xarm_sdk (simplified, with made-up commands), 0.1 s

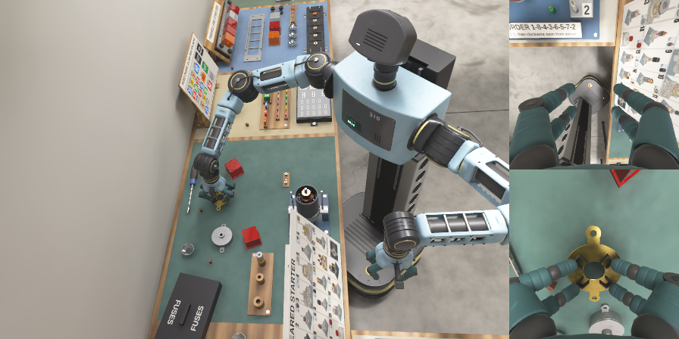R 525 -351 814, 0 0 -100, -71 70 0, 37, tips 19 -27 112, 19 27 113, -19 27 113, -19 -27 113. L 397 328 1080, 0 -1 -100, 71 -71 1, 50, tips 19 33 131, 19 -33 132, -19 -33 131, -19 34 131. Base. Camera 801 520 2124, -28 -53 -80, -76 63 -16
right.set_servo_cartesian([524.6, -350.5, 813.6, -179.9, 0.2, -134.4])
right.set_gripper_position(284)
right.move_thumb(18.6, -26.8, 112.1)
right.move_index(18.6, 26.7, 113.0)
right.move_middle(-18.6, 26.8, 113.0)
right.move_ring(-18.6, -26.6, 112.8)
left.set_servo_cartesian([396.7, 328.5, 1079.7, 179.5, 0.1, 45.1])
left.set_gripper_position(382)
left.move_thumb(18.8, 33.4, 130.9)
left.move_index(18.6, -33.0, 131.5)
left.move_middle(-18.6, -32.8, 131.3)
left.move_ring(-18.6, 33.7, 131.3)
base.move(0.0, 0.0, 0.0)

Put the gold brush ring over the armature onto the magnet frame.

right.set_servo_cartesian([524.2, -349.5, 834.0, -179.9, 0.2, -133.9])
right.set_gripper_position(171)
right.move_thumb(18.6, -18.3, 108.6)
right.move_index(18.6, 14.2, 107.0)
right.move_middle(-18.6, 13.3, 106.0)
right.move_ring(-18.6, -14.2, 107.3)
left.set_servo_cartesian([396.6, 328.7, 1079.7, 179.5, 0.2, 45.1])
left.set_gripper_position(384)
left.move_thumb(18.9, 34.2, 130.5)
left.move_index(18.6, -32.9, 131.6)
left.move_middle(-18.6, -33.0, 130.7)
left.move_ring(-18.6, 33.6, 130.7)
base.move(0.1, -0.1, 0.0)
